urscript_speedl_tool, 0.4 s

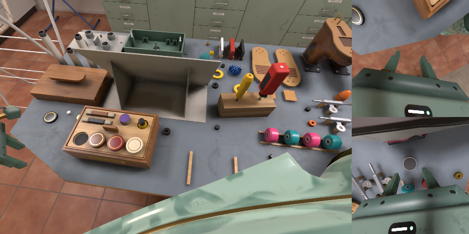R 620 495 191, 8 100 -1, -8 0 -100, 60. L -442 464 153, 1 100 -1, 51 -2 -86, 53. Base. Head -20 59. Camera 572, 0 86 52, 100 0 0

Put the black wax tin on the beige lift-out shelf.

speedl(in_tool([0.017, 0.000, 0.062, 0.00, 0.01, 0.05]), a=5) # right
rq_move(116) # right
speedl(in_tool([0.000, 0.000, 0.000, 0.00, 0.00, 0.00]), a=5) # left
rq_move(132) # left
set_base([0.000, 0.000, 0.000])
set_head([0.00, 0.00])
